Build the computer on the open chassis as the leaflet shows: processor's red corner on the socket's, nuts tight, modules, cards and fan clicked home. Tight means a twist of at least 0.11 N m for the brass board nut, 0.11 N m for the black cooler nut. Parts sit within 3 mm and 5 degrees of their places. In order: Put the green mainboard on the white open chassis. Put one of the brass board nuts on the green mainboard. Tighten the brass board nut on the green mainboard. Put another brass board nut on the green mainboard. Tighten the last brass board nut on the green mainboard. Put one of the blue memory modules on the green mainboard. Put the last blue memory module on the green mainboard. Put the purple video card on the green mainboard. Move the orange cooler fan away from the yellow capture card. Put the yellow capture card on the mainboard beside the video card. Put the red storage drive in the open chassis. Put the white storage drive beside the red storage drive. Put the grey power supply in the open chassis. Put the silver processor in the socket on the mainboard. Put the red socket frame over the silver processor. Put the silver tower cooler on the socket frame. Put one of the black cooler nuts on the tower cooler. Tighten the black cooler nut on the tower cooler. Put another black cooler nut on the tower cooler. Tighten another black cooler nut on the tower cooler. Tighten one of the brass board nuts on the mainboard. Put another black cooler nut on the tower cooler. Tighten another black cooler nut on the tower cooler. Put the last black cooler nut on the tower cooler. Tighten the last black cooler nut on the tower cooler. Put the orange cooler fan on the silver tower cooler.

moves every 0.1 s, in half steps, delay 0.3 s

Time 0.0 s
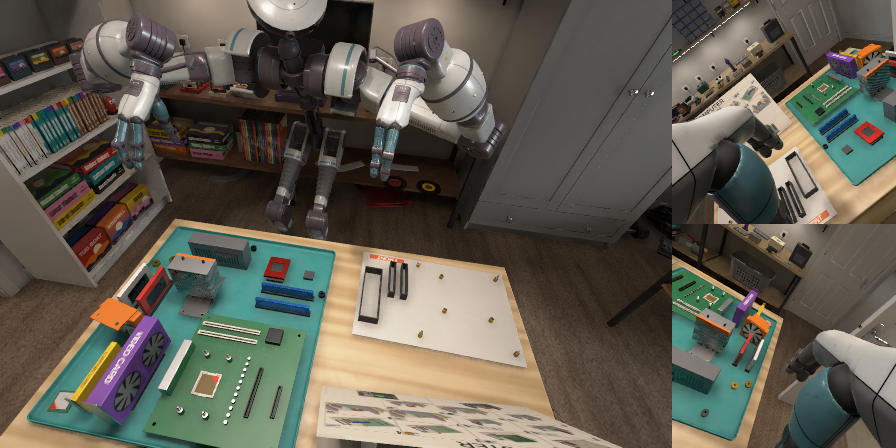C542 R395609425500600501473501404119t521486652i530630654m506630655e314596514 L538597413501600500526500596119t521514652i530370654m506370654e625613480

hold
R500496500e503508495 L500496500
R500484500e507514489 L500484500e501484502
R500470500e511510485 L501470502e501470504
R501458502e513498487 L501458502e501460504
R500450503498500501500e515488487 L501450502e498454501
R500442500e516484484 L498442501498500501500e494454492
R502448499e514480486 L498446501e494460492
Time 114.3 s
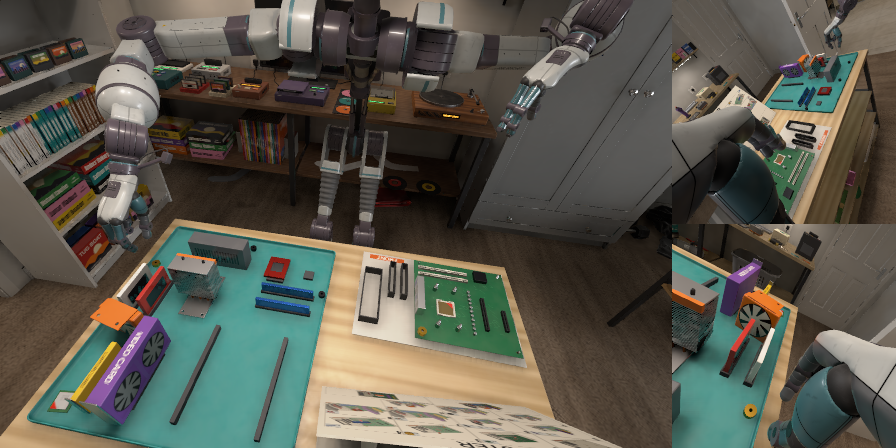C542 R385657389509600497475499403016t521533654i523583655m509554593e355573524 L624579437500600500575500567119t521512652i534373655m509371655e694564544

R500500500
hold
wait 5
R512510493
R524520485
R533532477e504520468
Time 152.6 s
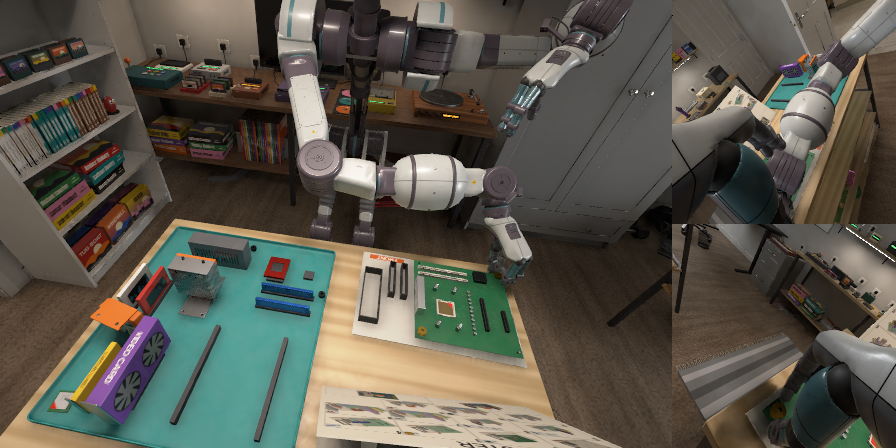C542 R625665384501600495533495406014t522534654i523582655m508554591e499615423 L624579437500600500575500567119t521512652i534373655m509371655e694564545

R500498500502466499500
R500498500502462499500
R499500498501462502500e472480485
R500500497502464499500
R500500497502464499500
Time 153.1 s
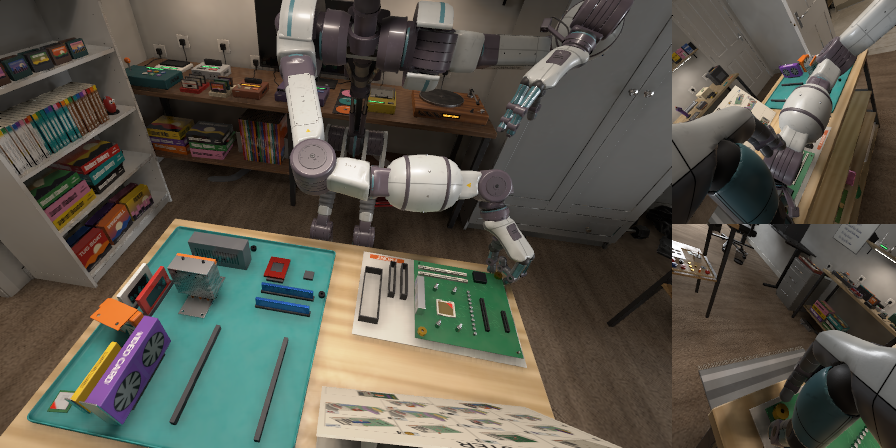C542 R626665384502600496553495415014t522534654i523582655m508554592e495614421 L624579437500600500575500567119t521512652i534373655m509371655e694564545

R499500498502462499500
R500500500502462499500
R500502500502464499500e487478490
R499502498502464499500
R497500497502464499500
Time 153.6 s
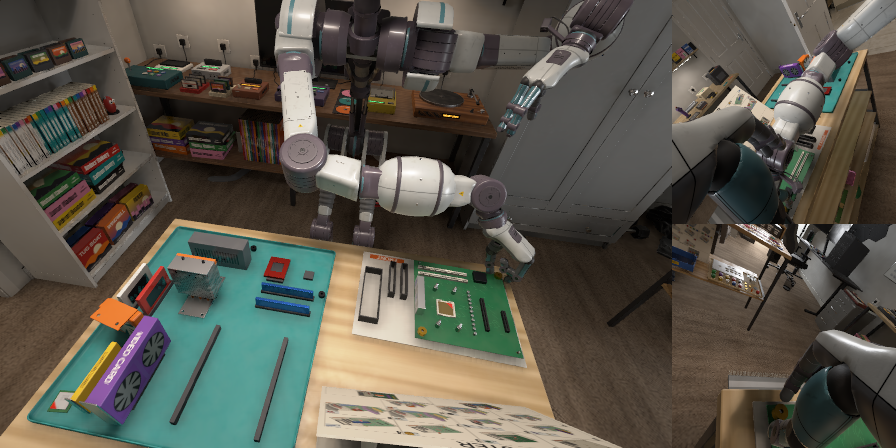C542 R626665384503600497579496439014t522534653i523582655m508554592e489609418 L624579437500600500575500567119t521512652i534373655m509371655e694564545

R499502498502464499500
R500502497502464499500
R500502497502462499500
R500502497502462499500
R500504497502464499500
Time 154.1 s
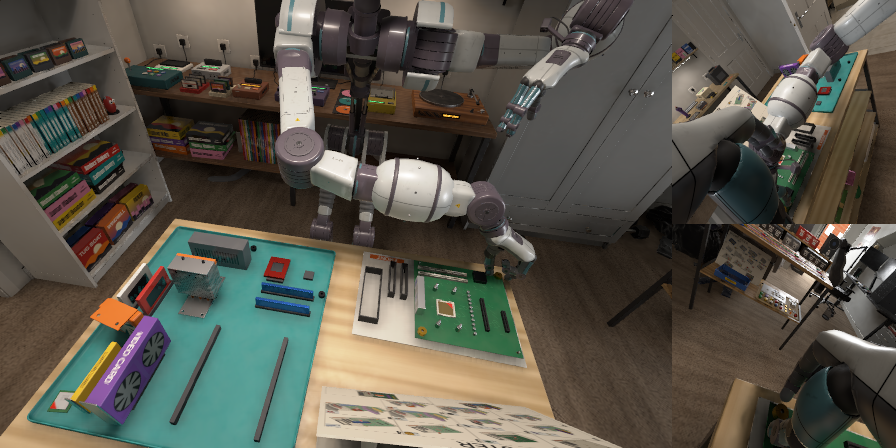C542 R626665384504600499595496468013t522534653i523582655m508554592e487604416 L624579437500600500575500567119t521512652i534373655m509371655e694564545

R500506500500464500500t499500500
R499506498499472498500e514502501
hold
R500506497t497499500
Rt497498500
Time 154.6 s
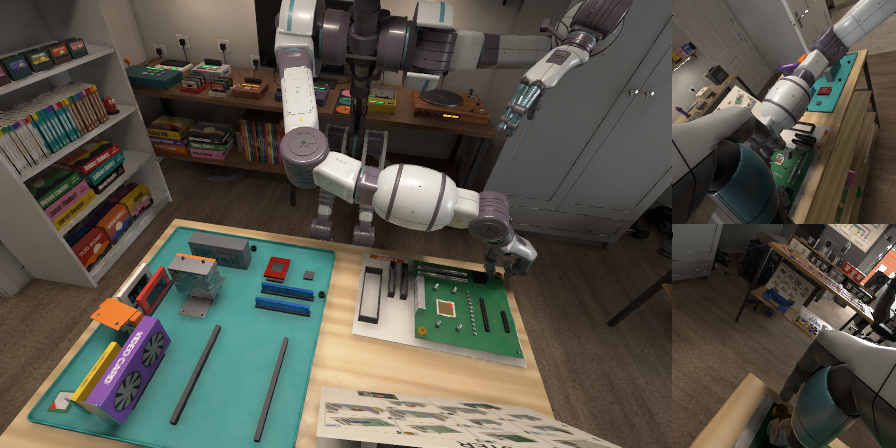C542 R626665385504600500600496502013t523535653i523582655m508554593e490604416 L624579437500600500575500567119t521512652i534373655m509371655e694564545

Rt497499500i500499500
Rt498503500i500495500
Rt499504500i501494500
Rt499505500i501494500
Rt500505500i501494500
Rt499505500i500494500
Rt499505500i500499500
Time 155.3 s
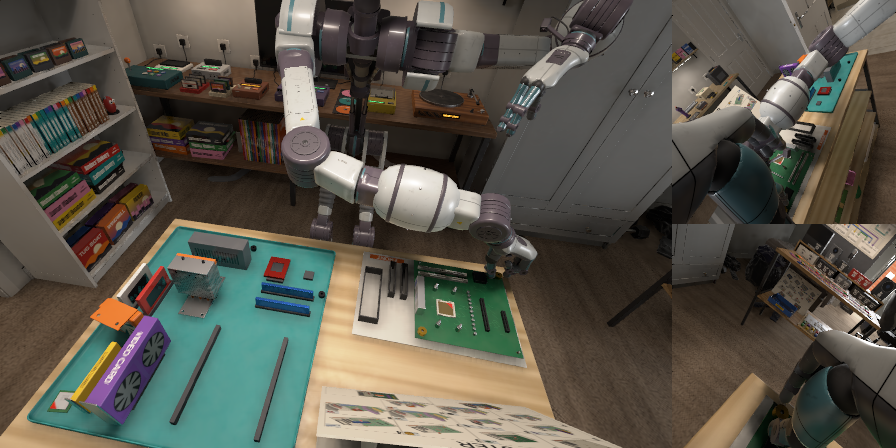C542 R626665384505600501600495504010t522536653i523579655m508554593e491604416 L624579437500600500575500567119t521512652i534373655m509371655e694564545

Rt500505498i501495498
Rt501511496i502489496m500500497
Rt501516495i503483495m500499496
Ri502484495
R499504498m500500496
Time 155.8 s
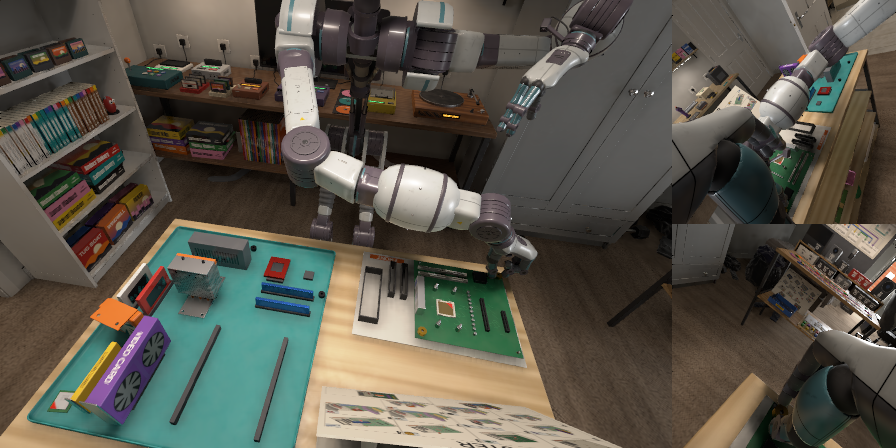C542 R626665384505600500600495504006t522538654i524575656m508554593e491603416 L624579437500600500575500567119t521512652i534373655m509371655e694564545

R499504496m500500496
R499504496500506500500m500500496
R499504496500516500500m500500496
R497504497500522500500
R497504497500524500500t502515496m500500496
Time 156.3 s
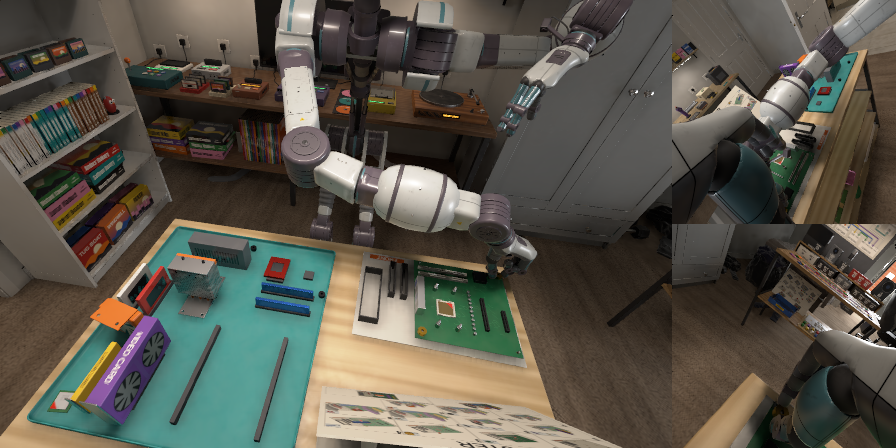C542 R626665384505600501600495504004t522539653i524574655m509554586e491604416 L624579437500600500575500567119t521512652i534373655m509371655e694564545

R497504497500526500500
R497504497500526500500t503515496m500501497
R497504497500526500500
R497504497499526498500e490498498
R497504497499524498500t504515496m500501498
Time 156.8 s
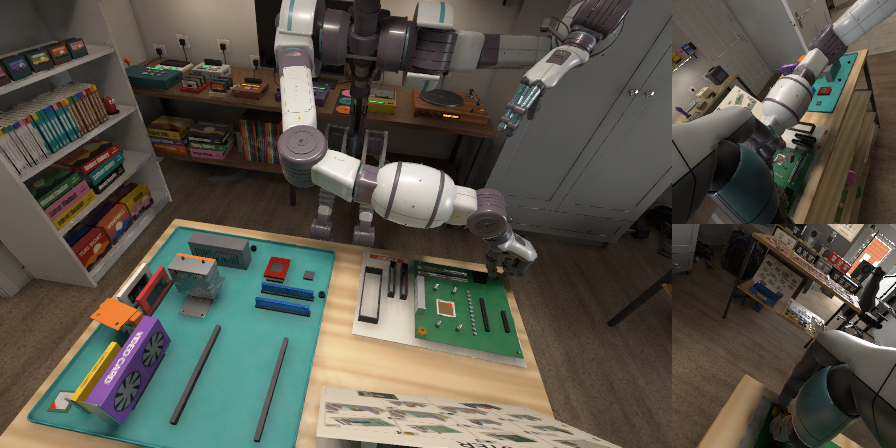C542 R626665384505600500599496484004t520539653i524574655m509554581e488603415 L624579437500600500575500567119t521512652i534373655m509371655e694564545

R499504498500524500500
R500504500500524500500
R500504500500526500500
R498504501498526501500
R500504500498524501500
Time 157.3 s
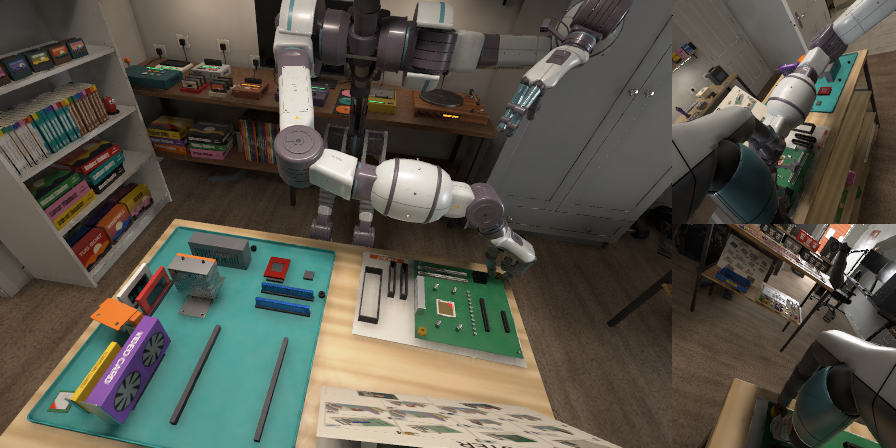C542 R626665384505600499593495464004t520540653i524573655m509556579e487603415 L624579437500600500575500567119t521512652i534373655m509371655e694564545

R499504498500524500500
R497504500500526500500t507514496i502486495e504510505
R498504501498526501500
R499504498498526501500
R497504500500522500500
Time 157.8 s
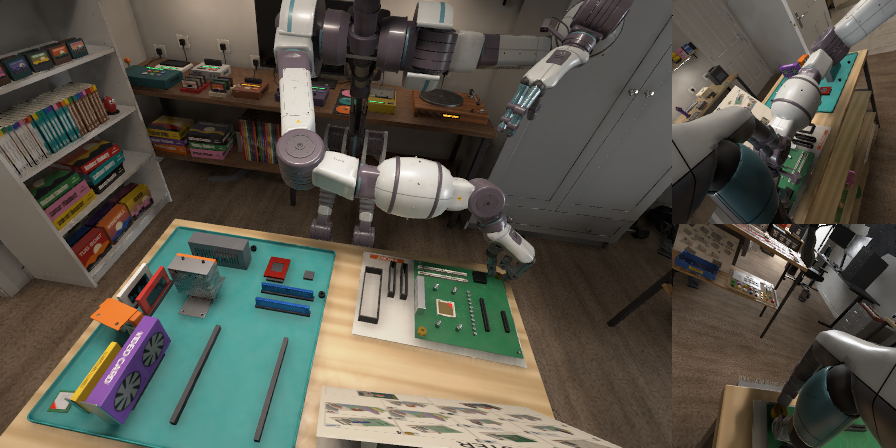C542 R626665384504600498583496444003t519541653i524573655m509556578e488606416 L624579437500600500575500567119t521512652i534373655m509371655e694564545

R498504501499514498500
R503504503499510498500
R504504505500508500500
R504504505498508501500
R504504505500508500500
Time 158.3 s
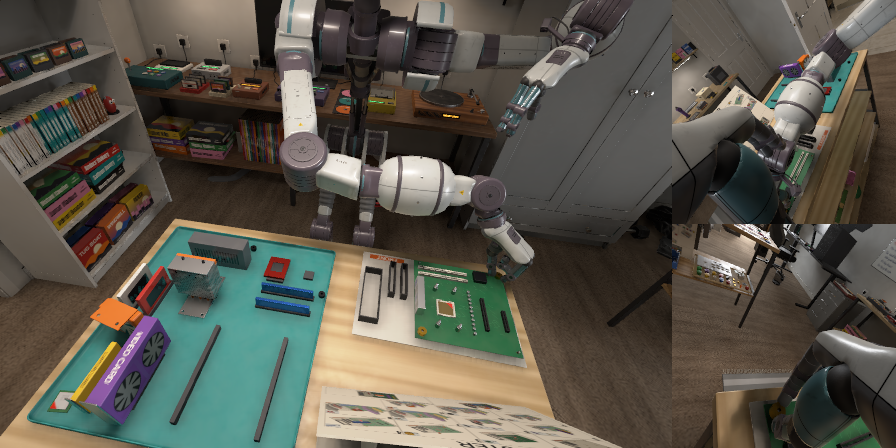C542 R625665383504600497571495429003t520541653i524573655m509556578e489608418 L624579437500600500575500567119t521512652i534373655m509371655e694564544

R504504505500512500500t507513497
R504504505500520500500
R505504506500524500500e518506506
R507504505499524498500
R507504505497518500500
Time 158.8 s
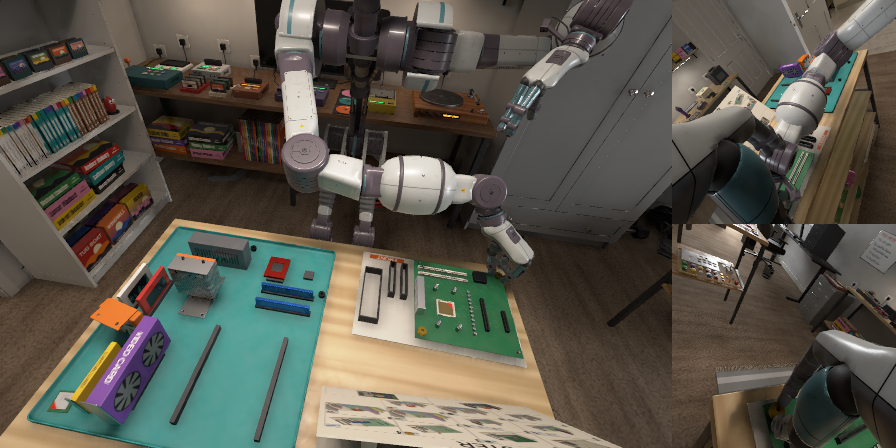C542 R625666383503600497564496424002t520542652i524573654m509556578e491610418 L624579437500600500575500567119t521512652i534373655m509371655e694564544

Rt509513496i502488496
R507504505500502500500
hold
hold
Rt511513497
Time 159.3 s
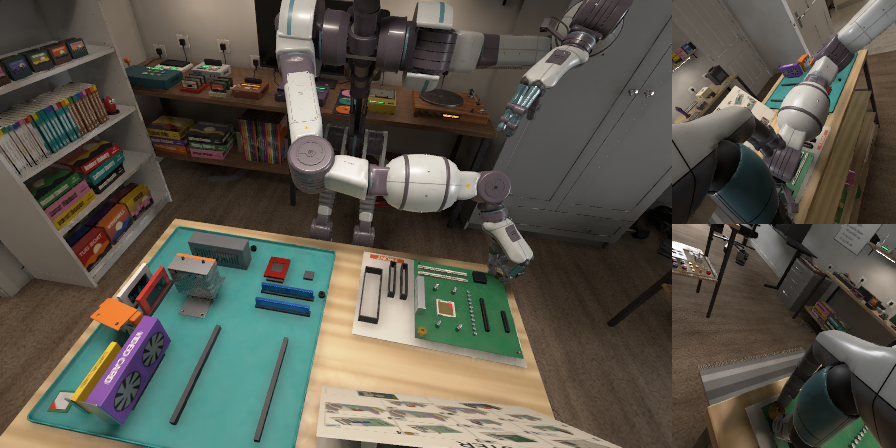C542 R625665383502600496551495414001t518542652i524572654m509556578e494611420 L624579437500600500575500567119t521512652i534373655m509371655e694564544

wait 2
R502500499500500500500
hold
R504502502
hold
Rt507511497i501491497
Rt503504499i501496499
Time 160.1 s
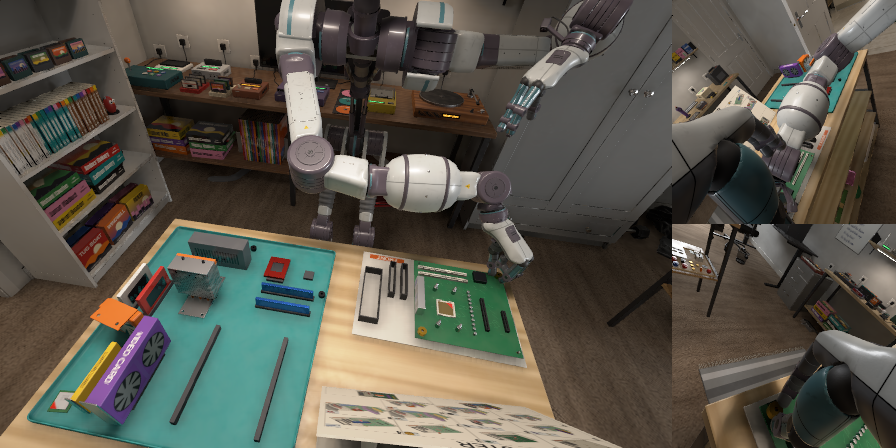C542 R624665383502600496551496414001t521542653i524572654m509556578e494611419 L624579437500600500575500567119t521512652i534373655m509371655e694564545

Rt500499500i500501500
hold
Rt501499500i500501500
Rt502499500
Rt502497500i500502500
Rt503493500i499507499m500500502
Rt503492501i499508500m500499509
Rt503492501m500499506
Rt501494501m500499509
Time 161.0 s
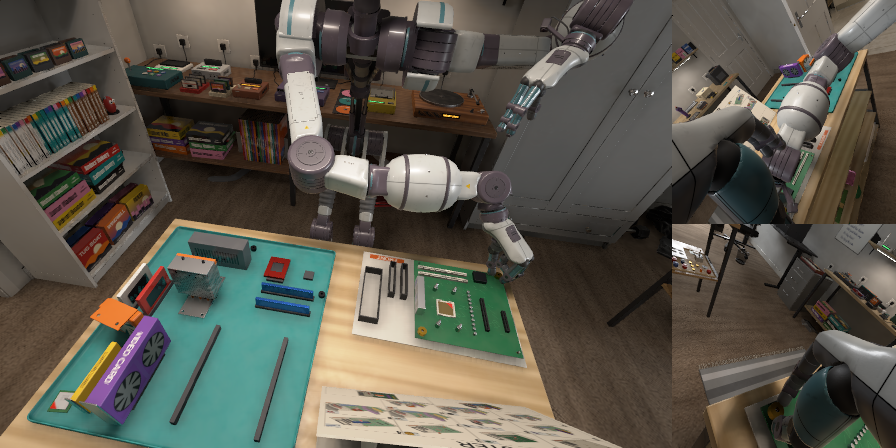C542 R625665383502600496551496414005t519540652i524575655m509556578e494611419 L624579437500600500575500567119t521512652i534373655m509371655e694564545

R503500503500496500500m500500507
R504502505499488498500
R504500502499478498500
R503498500502470499500t500502500m500500502
R499496498502464499500t499504500
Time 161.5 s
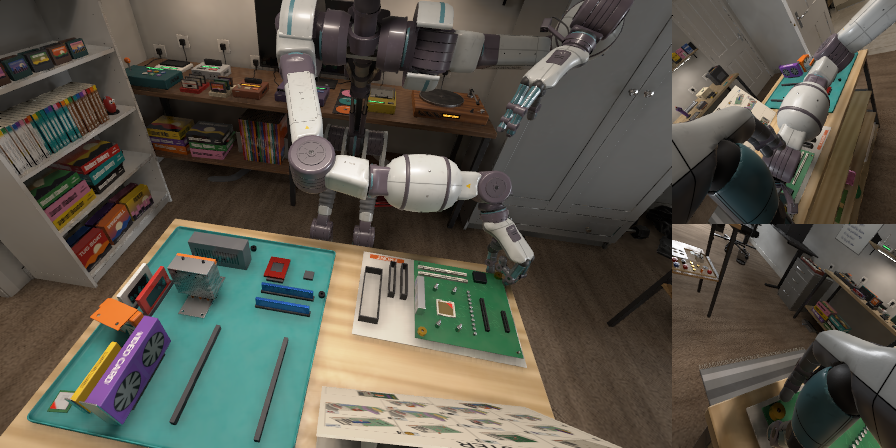C542 R625665384502600496552496415016t522531653i523582655m509554589e494611419 L624579437500600500575500567119t521512652i534373655m509371655e694564545

R497498497500464500500e477480488
R497500497500464500500t497506499
R499500496502462499500t495506499
R498500494502462499500t493507498
R497502490500464500500t492507498
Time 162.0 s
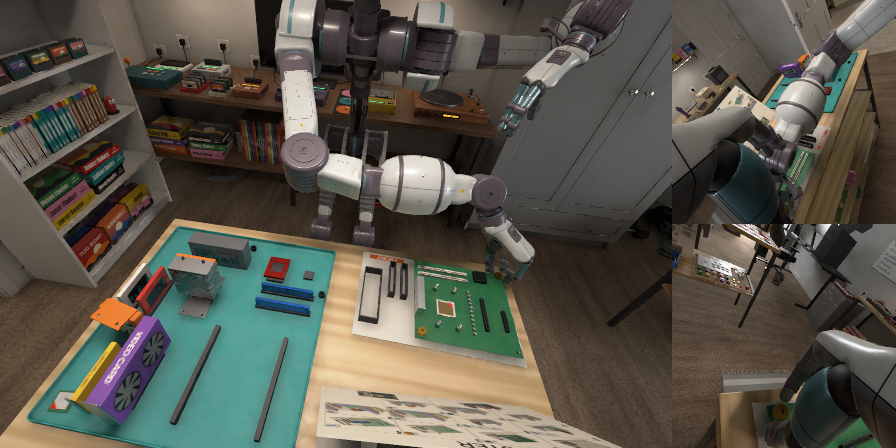C542 R626665385503600497576496435017t526530654i523582655m509554592e489607417 L624579437500600500575500567119t521512652i534373655m509371655e694564545

R495502488500464500500t490508498
R495502488500462500500t487509497e498478491
R496504485500462500500t485509497e499482493
R496504485499464498500t483509497e503492497
R499504496500476497500t498499500e503500500
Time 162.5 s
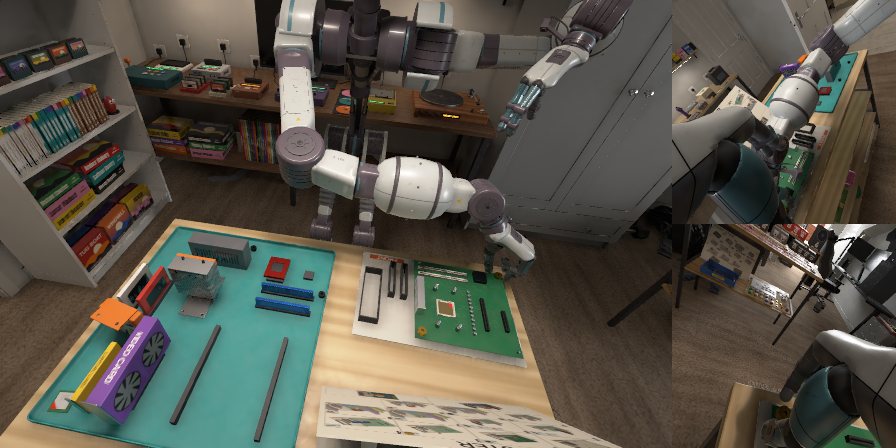C542 R627665386504600499592496460017t529531654i523582655m509554593e487604415 L624579437500600500575500567119t521512652i534373655m509371655e694564545

Rt503496501
Rt505494502
Rt506494502
Rt504497502
Rt503502501i500496500
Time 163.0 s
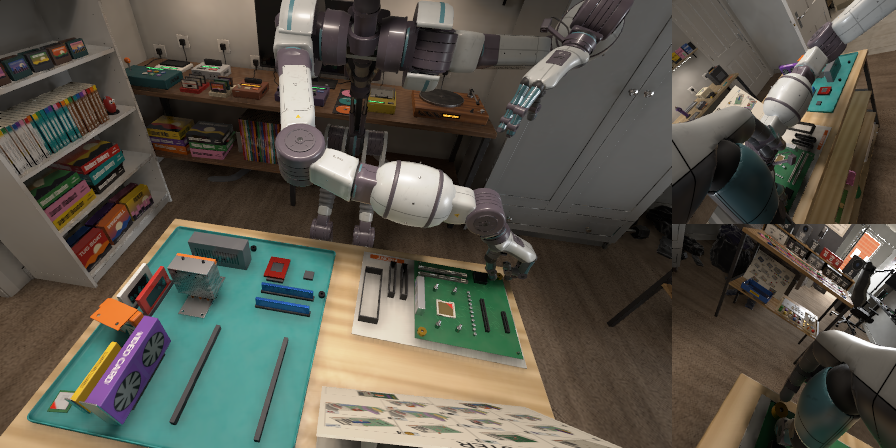C542 R626666384505600499598495483009t516539651i523582655m509554593e488601414 L624579436500600500575500567119t521512652i534373655m509371655e694564544

Rt502504500
Rt501505500i500496500
Rt501505500i500496500
Ri500496500
R502506499500500500500t501500500i501496500
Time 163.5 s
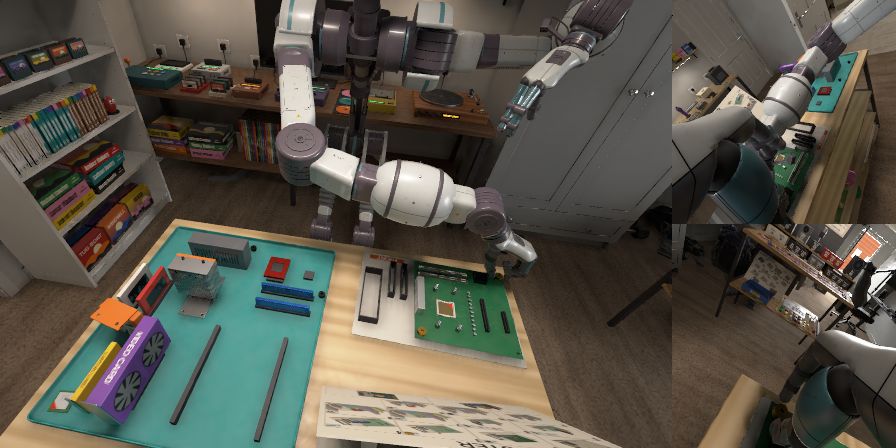C542 R626665384505600499598495483009t520537653i523579655m509554593e488601414 L624579437500600500575500567119t521512652i534373655m509371655e694564545

Rt501505499i500496499
R500506500t502511497i502492497m500500497
Rt502517495i502487495m500499496
hold
Ri502487496m500500496
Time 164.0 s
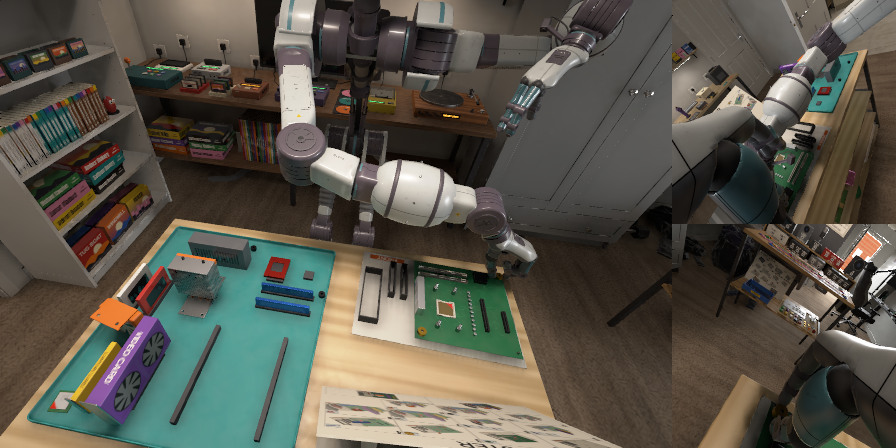C542 R626665384505600500599495484006t521538653i524576655m509554593e488601415 L624579437500600500575500567119t521512652i534373655m509371655e694564545

R500504500500502500500m500500496
R500504500500510500500m500500496
R500504500500518500500m500500496
R500504500500524500500
R500504500500526500500m500500496
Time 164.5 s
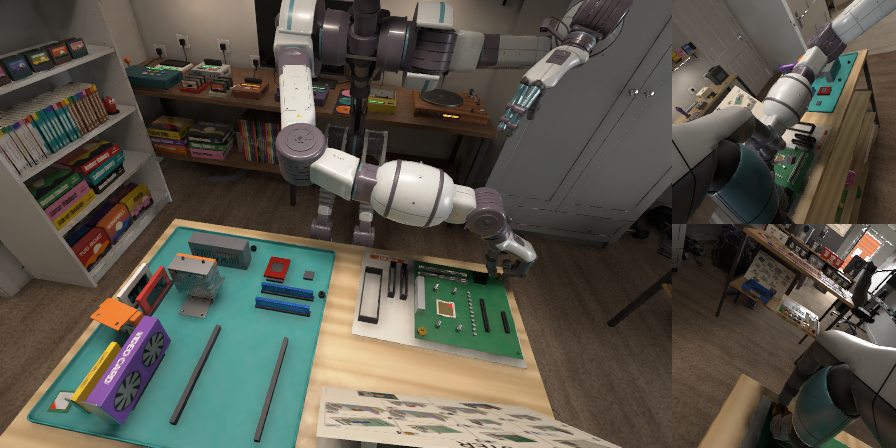C542 R626665384505600500598495483003t521541653i524575654m509554587e488601414 L624579437500600500575500567119t521512652i534373655m509371655e694564545

R500502500500524500500
R500502500500524500500m500501497
R499502498499526498500
R500502500499524498500e500508503
R500502500500524500500t505514496m500501499
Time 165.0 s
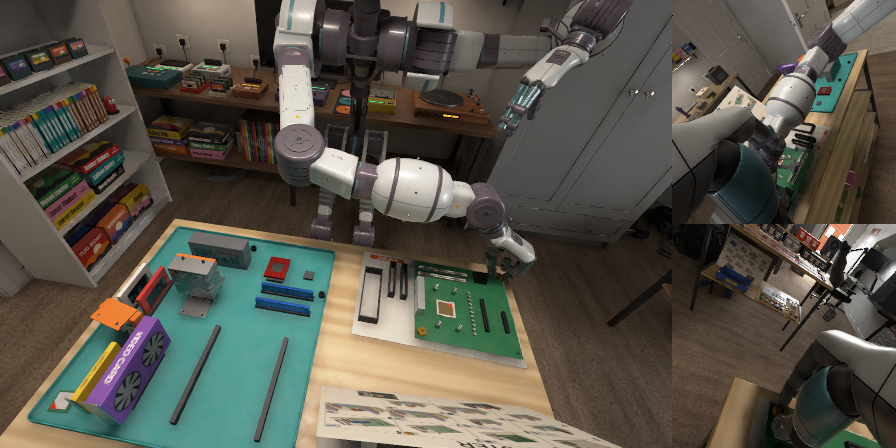C542 R626665384504600499593496464002t519542652i524575654m509554581e487602415 L624579437500600500575500567119t521512652i534373655m509371655e694564545

R500502500498524501500
R500502500498518501500
R499502498500512500500
R499502498500510500500
R499502498500510500500t507514496
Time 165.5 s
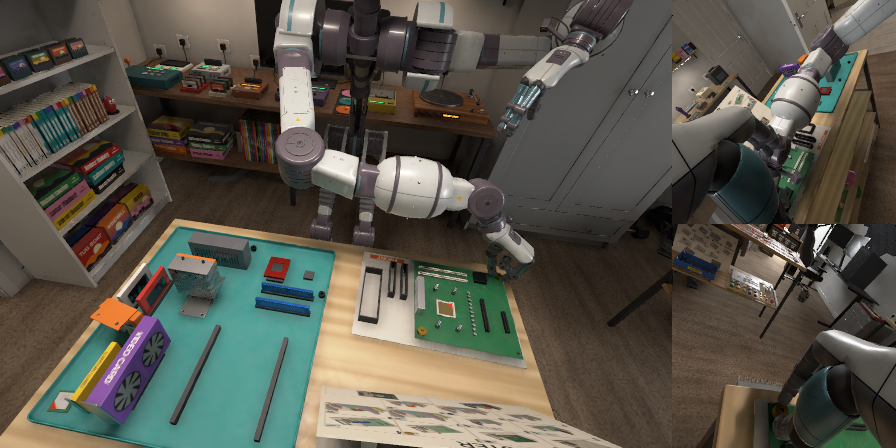C542 R626666384504600498583495444003t518542652i525575654m509556579e487604416 L624579437500600500575500567119t521512652i534373655m509371655e694564545

R500500500500500500500
hold
hold
hold
Rt507514496
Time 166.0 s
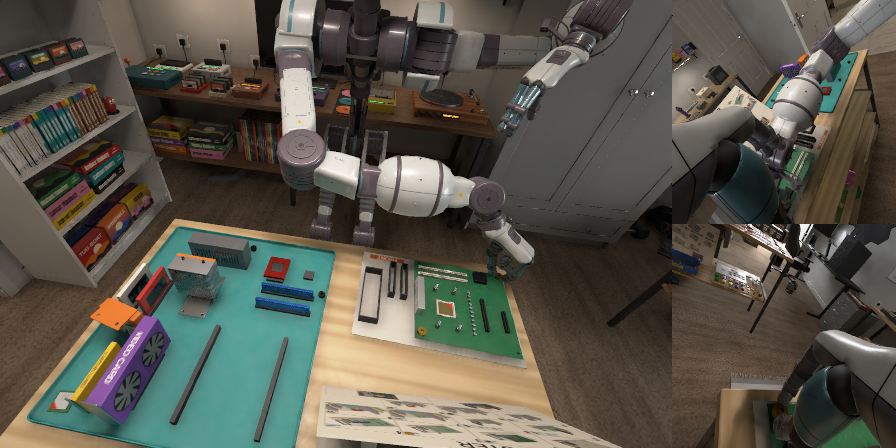C542 R626665384504600498579495439003t518542652i525575654m509556579e488606416 L624579437500600500575500567119t521512652i534373655m509371655e694564545

hold
R500500500500508500500
R498500501500520500500
R500500503500526500500
R501500502498528501500
R501500502498528501500t508514496i501488496
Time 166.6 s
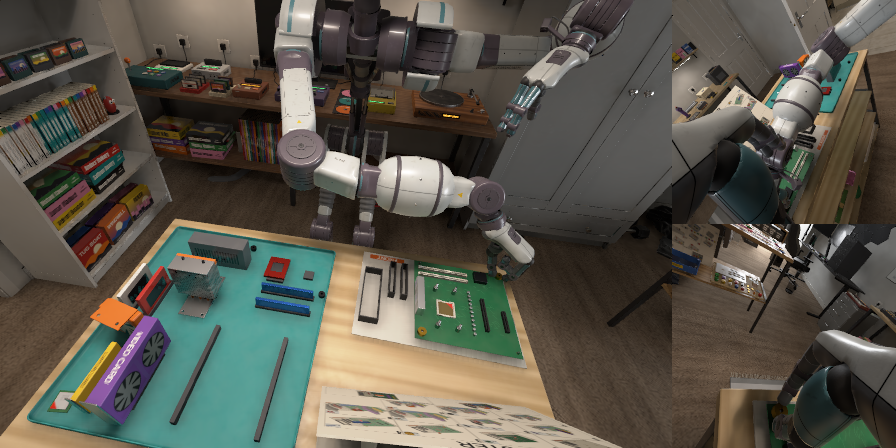C542 R626665384504600498577495436003t519542652i525575654m509556579e488606416 L624579437500600500575500567119t521512652i534373655m509371655e694564545

R500500500498528501500e518506506
R500500500500526500500
R500500500498526501500
R500500500498528501500
R501500502498528501500
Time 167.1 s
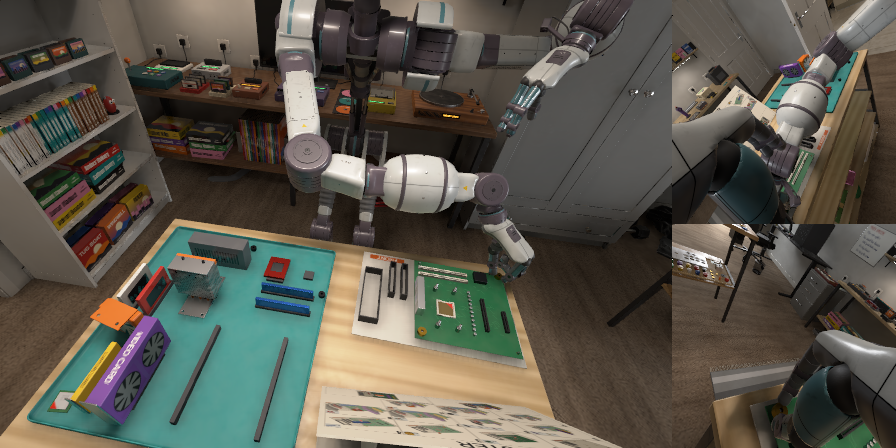C542 R626665384503600496558495419003t520542653i524575654m509556579e492609418 L624579437500600500575500567119t521512652i534373655m509371655e694564544

R501500502500528500500
R501500502500526500500e525502508
R503500503498518501500
hold
hold
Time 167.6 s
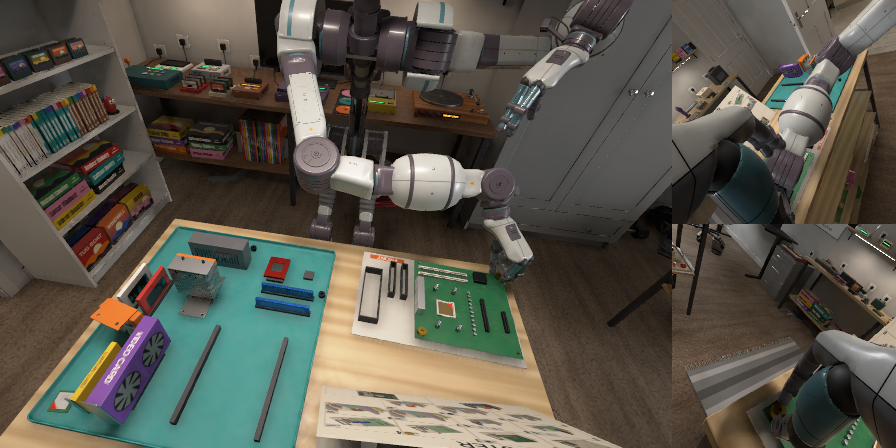C542 R625665384502600496536495407003t521542653i524575654m509556579e497612421 L624579437500600500575500567119t521512652i534373655m509371655e694564544

hold
R500500500500500500500
hold
hold
hold
R500500500
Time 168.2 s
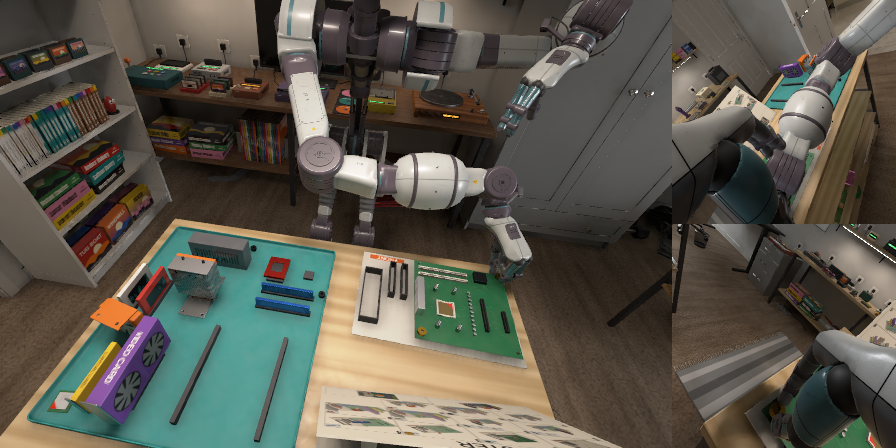C542 R625665384501600495531495405002t521542652i524574654m509556579e499612421 L624579437500600500575500567119t521512652i534373655m509371655e694564545

hold
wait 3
R500500500
Rt503513496
hold
hold
